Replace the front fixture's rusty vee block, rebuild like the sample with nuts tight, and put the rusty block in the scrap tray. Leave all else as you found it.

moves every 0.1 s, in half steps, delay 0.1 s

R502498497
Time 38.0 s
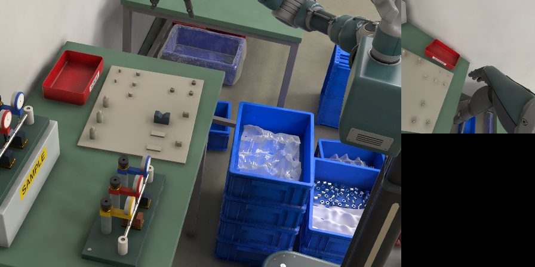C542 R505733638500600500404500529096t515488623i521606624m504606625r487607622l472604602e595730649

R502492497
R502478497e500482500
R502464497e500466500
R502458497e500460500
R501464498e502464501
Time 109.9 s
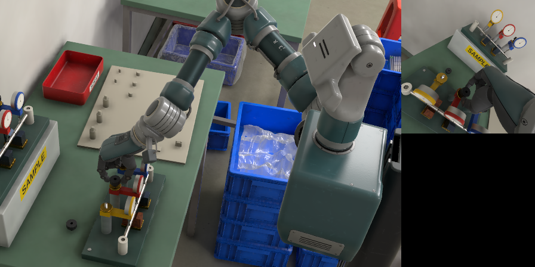C542 R478765495500600500404500529013t515528624i515567626m506545563r490543556l478542551e536682552

R502500497501610498500t500498500i500501500
R502498497503612499500e435510423
R505500496503612499500i500501500m500499505r500499502l500500502e445512429
R505500496500612500500m500500506r500498506l501498505
R502498497500610500500t501499501m500500506r500499504l501497504e466518449
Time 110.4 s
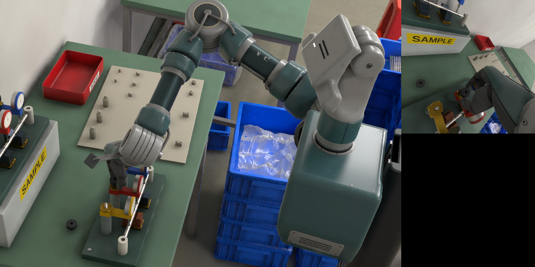C542 R478765494500600500476500597016t514526624i515569626m506544566r490542557l478542552e521685534

R502500497501610498500m500500502r500499502l500498504
R500500496500610500500m500500502r500498504l500500503
R500500496500610500500m500500502e485532482
R502500497500610500500
R502498497500610500500m500500502r500500502l500500501
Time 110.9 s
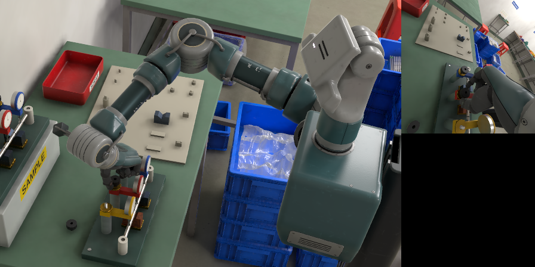C542 R478765494500600500572500570017t515525625i516569626m506544571r490539564l478540558e516692527

R501500498500610500500m500500502
R501500498500610500500m500500502r500501501
R501500498502610501500m500500502l501499501
R501500498501610503500e529504553
R501500498499610502500
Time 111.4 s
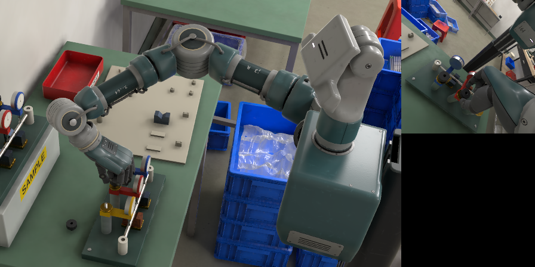C542 R478765493501600501596500474017t515524625i516569626m506544574r490540566l479539559e521698537

R501498498499610502500
R501498498499610502500
R501498498501610503500
R501500498501610503500
R499498497501608503500
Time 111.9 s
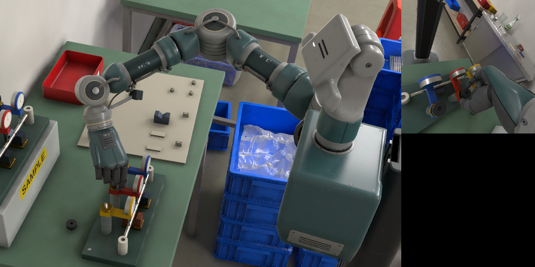C542 R477765494501600501526501404017t515524625i516569626m506544574r490540566l479539560e537695556

R501498498499602502500e557456537
R502498497498594503500
R502498497498566503500
R503496495499530502500
hold
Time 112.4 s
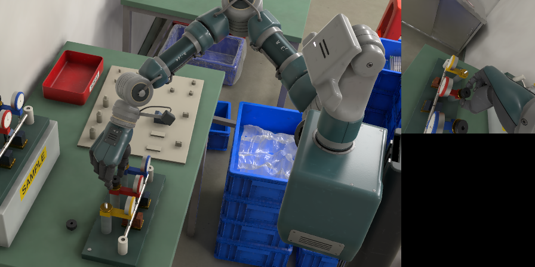C542 R477765494500600500450500413017t515524625i516569626m506544574r490540566l479539560e547683561

hold
Rt500501500i500498500
R504500498502498501500t500506500i500493500
R502500497502496501500
R502500497500494500500t500506500i500493500
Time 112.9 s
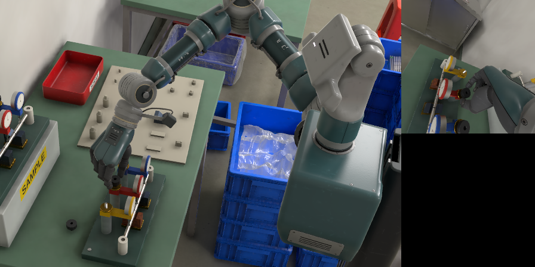C542 R477765494500600501450501414012t515527625i515566626m506544574r490540566l479539560e547683561

R501500498500492500500t500504499i500494498
R501500498500488500500t500509497i501490496m500500498r500500498l500500498
R501500498500480500500t501513496i502485495m500500497r500500497l500500497
R502500497501448498500t500514496m500500497
R502500497503414499500m500500497r500500497l501500497
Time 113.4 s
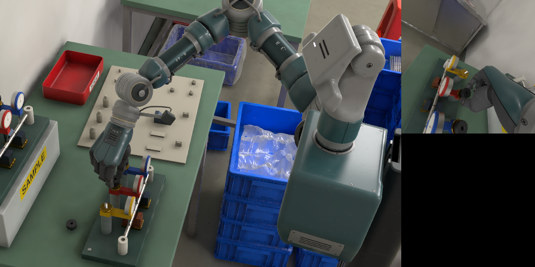C542 R477765494500600501463501407010t516529624i515565626m506544572r491540563l479539557e545689561

R502500497500396500500m500500497r500500497
R503500495500390500500m500500497l501501498
R505500496500390500500m500500497r500500497l500500498
R505500496501390498500
R505500496503388499500m500500497r499501497l500500498e432500419
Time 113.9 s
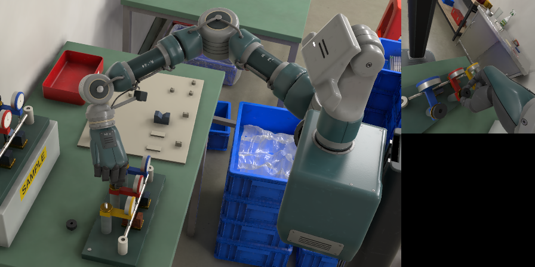C542 R477765494500600500556500417011t515528624i515564626m507544567r491540559l479539554e528698547

R505500496503388499500
R505500496503388499500i502487496m500500497l500501499
R505500496503388499500
R504500498503390499500t499514496m500501498r500502499l500501499
R504500498503390499500
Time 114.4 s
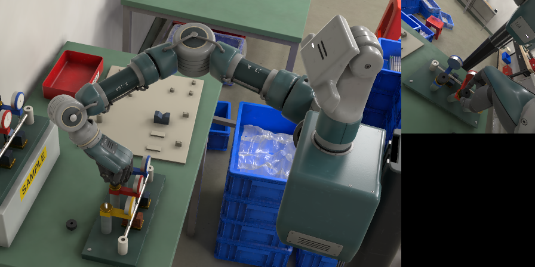C542 R478765494500600499600500507011t516527625i515563625m507544563r490541557l479540552e517696531

R504500498502388501500
R504500498502388501500e498466487
R504500498502388501500
R504500498502388501500
R504500498502388501500
